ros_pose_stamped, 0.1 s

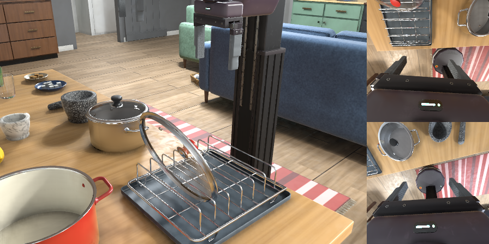R 442 15 322, 0 -1 -100, 0 -100 1, 110. L 414 391 263, 0 -1 -100, 0 -100 1, 110. Base. Camera 881 987 439, -49 -77 -40, -84 54 0
right_pose: {position: {x: 0.4420, y: 0.0146, z: 0.3223}, orientation: {x: 1.000, y: 0.001, z: 0.000, w: 0.005}}
right_gripper: {position: 0.1100}
left_pose: {position: {x: 0.4138, y: 0.3913, z: 0.2627}, orientation: {x: 1.000, y: 0.000, z: 0.000, w: 0.005}}
left_gripper: {position: 0.1100}
base: {forward: 0.0000, left: 0.0000, turn_left: 0.000}

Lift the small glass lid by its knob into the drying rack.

right_pose: {position: {x: 0.4433, y: 0.0082, z: 0.3219}, orientation: {x: 1.000, y: 0.000, z: -0.001, w: 0.001}}
left_pose: {position: {x: 0.4148, y: 0.3855, z: 0.2646}, orientation: {x: 1.000, y: 0.000, z: -0.001, w: 0.001}}
base: {forward: 0.0026, left: -0.0318, turn_left: -0.076}
